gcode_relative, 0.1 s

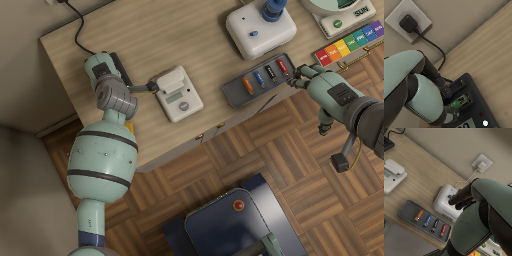R 475 -236 233, 0 0 -100, 100 0 0, 96, tips 15 -12 123, 21 106 124, 4 106 125, -13 107 122. L 783 96 53, 12 9 -99, -99 1 -12, 9, tips 15 -29 125, 15 -64 126, 7 -43 68, -10 -42 61. Camera 459 36 930, 12 -7 -99, -47 -88 0

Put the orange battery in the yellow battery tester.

T2 G91 G1 X-6.0 Y-9.6 Z9.9 A0.1 B0.2 C-3.6 S8.3
T2 M100 (middle) 0.4 0.0 1.1
T2 M100 (ring) 0.0 0.3 1.1
